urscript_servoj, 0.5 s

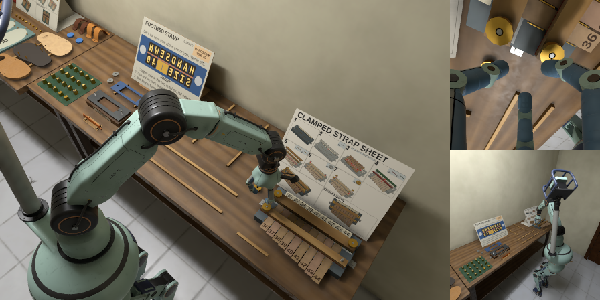R joints 34 35 88 6 49 147, 446 -316 917, 0 -1 -100, -100 9 -1, 42, tips 0 -29 146, 25 14 147, -25 15 147. Torso joints 268. Base. Camera -120 -605 1954, 47 39 -79, 64 -77 0
servoj([0.5985, 0.6179, 1.5427, 0.0975, 0.8536, 2.5722])
rq_move(180)
set_thumb([0.000, -0.029, 0.146])
set_index([0.025, 0.014, 0.147])
set_middle([-0.025, 0.015, 0.147])
set_torso([0.268])
set_base([0.000, 0.000, 0.0000])

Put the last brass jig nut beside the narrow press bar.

servoj([0.4903, 0.6499, 1.5089, 0.0898, 0.8446, 1.6622])
rq_move(181)
set_base([0.000, 0.000, 0.0002])
